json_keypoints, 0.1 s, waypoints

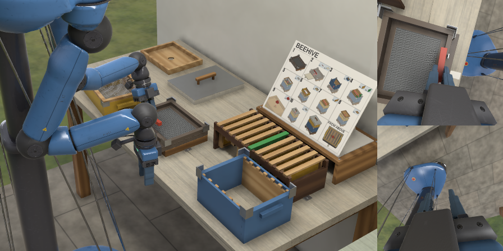R 215 -228 238, -1 0 -100, 1 -100 0, 40. L 393 283 121, 12 -38 -92, -95 -31 0, 13. Base. Camera -195 -1646 1381, 30 78 -54, 93 -36 1
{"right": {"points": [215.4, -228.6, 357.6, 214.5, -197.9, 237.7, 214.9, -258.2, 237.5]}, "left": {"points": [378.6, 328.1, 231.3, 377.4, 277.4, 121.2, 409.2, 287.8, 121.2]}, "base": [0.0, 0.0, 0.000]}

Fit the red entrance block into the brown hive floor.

{"right": {"points": [214.2, -227.4, 358.0, 214.2, -197.1, 238.0, 214.6, -257.4, 237.9]}, "left": {"points": [377.3, 330.0, 231.0, 382.6, 281.5, 120.9, 401.6, 287.7, 120.9]}, "base": [1.9, -8.7, 0.000]}
